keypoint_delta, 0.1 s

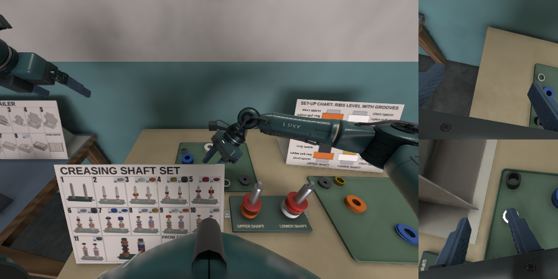R -1 394 309, -58 78 -24, -37 0 93, 48. L -409 164 388, 0 79 61, 100 0 0, 110. Base. Head 0 41. Camera 1362, 0 66 75, 100 0 0

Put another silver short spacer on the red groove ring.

R465530524518507493507507488 L500500500500500500500501500
